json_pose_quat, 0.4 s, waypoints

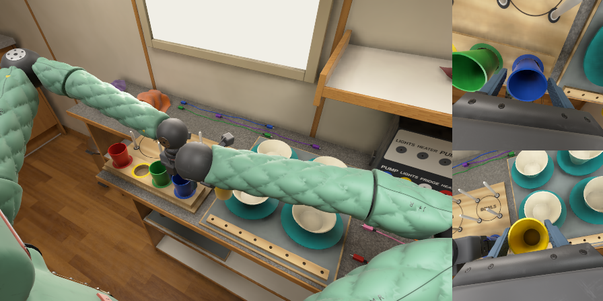R 563 -75 190, 59 0 -81, 0 -100 0, 67. L 551 86 86, 0 0 -100, 0 -100 0, 82. Base. Camera 137 -334 765, 62 37 -69, 49 -87 -3
{"right": {"position": [0.563, -0.075, 0.190], "rotation": [0.000, 0.951, 0.000, 0.309], "gripper": 0.067}, "left": {"position": [0.551, 0.086, 0.086], "rotation": [0.002, -1.000, -0.002, -0.001], "gripper": 0.082}, "base": [0.000, 0.000, 0.000]}

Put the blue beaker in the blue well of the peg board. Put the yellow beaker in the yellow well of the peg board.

{"right": {"position": [0.563, -0.074, 0.200], "rotation": [-0.001, 0.952, 0.000, 0.307], "gripper": 0.063}, "left": {"position": [0.551, 0.087, 0.103], "rotation": [0.001, -1.000, 0.000, 0.000]}}
